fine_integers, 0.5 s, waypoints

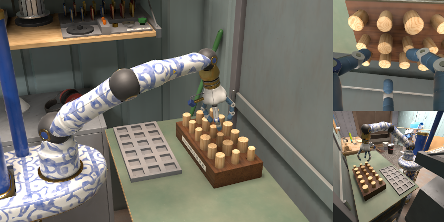R 637 -100 212, 23 -6 -97, 49 87 6, 64, tips 0 -40 147, 34 20 147, -35 20 147. Base. Camera -35 -1300 989, 32 82 -48, 93 -36 0
63682,-9990,21193,7434,28088,67,6360,0,-3975,14665,3430,1989,14686,-3490,1953,14677,0,0,0

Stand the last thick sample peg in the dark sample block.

done
